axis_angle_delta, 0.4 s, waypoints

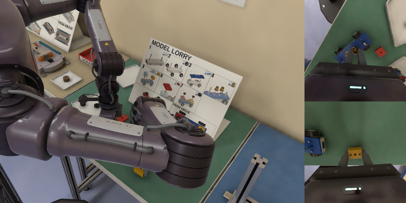R 364 -150 26, 0 0 -100, 47 -88 0, 39. L 330 36 67, 0 0 -100, 52 85 0, 15. Base. Camera 125 -615 807, 37 65 -67, 88 -47 4

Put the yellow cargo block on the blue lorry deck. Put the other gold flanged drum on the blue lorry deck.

right position: 0.0 0.0 0.0; rotation: -0.94 -0.31 -0.16 0.1; gripper: 3.0
left position: 0.0 0.0 -0.9; rotation: 0.70 0.64 0.33 0.1; gripper: 0.0
base: 0.0 0.0 0.0
